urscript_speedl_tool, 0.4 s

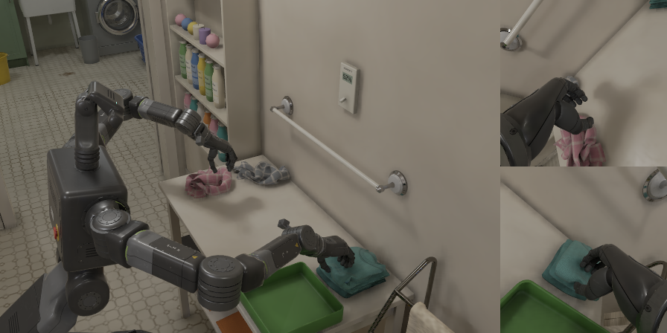R 219 1021 1170, 19 97 12, 82 -22 53, 33, tips 15 24 124, 21 73 125, 4 70 125, -13 70 121, -27 72 109. L -124 948 1611, 0 100 0, -96 0 -27, 36, tips 15 -21 124, 21 -72 125, 4 -73 125, -13 -73 122, -27 -75 110. Base. Camera 1841, -1 50 86, 100 2 0

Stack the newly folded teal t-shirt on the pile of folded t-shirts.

speedl(in_tool([-0.032, 0.011, -0.062, 0.18, 0.01, -0.05]), a=5) # right
rq_move(180) # right
set_thumb([-0.001, 0.007, 0.000]) # right
set_index([0.000, -0.002, -0.001]) # right
set_middle([0.000, -0.004, 0.000]) # right
set_ring([-0.001, -0.005, -0.001]) # right
set_little([0.001, -0.004, -0.001]) # right
speedl(in_tool([0.000, 0.000, 0.000, 0.00, 0.00, 0.00]), a=5) # left
rq_move(159) # left
set_thumb([0.000, 0.000, 0.000]) # left
set_index([0.000, 0.000, 0.000]) # left
set_middle([0.000, 0.000, 0.000]) # left
set_ring([0.000, 0.000, 0.000]) # left
set_little([0.000, 0.000, 0.000]) # left
set_base([0.000, 0.000, 0.000])
